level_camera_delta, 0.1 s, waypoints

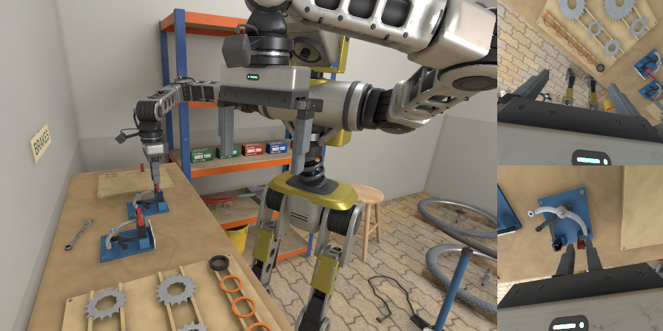R -280 336 781, 2 100 -1, -46 2 89, 21. L 20 116 367, 0 100 0, -81 0 59, 110. Base. Camera 1283, 1 34 94, 100 -4 0

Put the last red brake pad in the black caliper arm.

R493470512500500501500 L499500500 B500500500
